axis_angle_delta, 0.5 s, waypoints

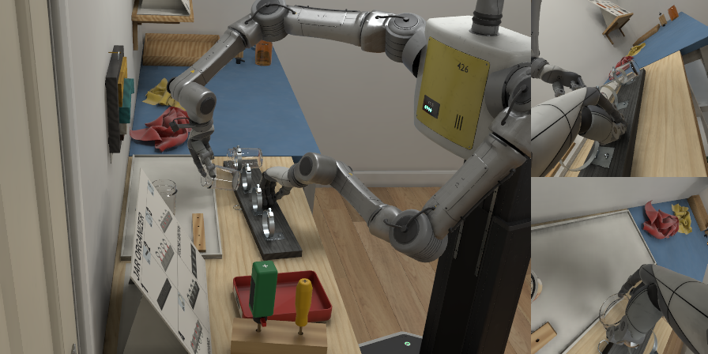R 571 -429 85, -21 41 -89, -7 -91 -41, 39, tips 12 12 134, 17 86 135, 7 49 68, -11 47 60. L 416 -306 33, 9 -25 -96, -31 91 -27, 0, tips 19 -55 131, 24 -62 136, 6 -48 131, -11 -55 131. Camera 1207 1177 968, -41 -79 -46, -90 43 6

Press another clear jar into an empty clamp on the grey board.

right position: -1.5 -0.1 0.1; rotation: 0.31 0.33 -0.89 2.1; gripper: 2.4; thumb: -0.1 3.2 -0.6; index: 0.2 -3.0 -0.7; middle: 0.0 -0.1 0.1; ring: 0.0 -0.1 0.0
left position: 0.0 0.1 -0.5; rotation: 0.97 0.06 0.22 0.5; gripper: 0.0; thumb: 0.2 -2.0 -1.0; index: -0.3 2.0 -0.8; middle: 0.0 0.1 -0.1
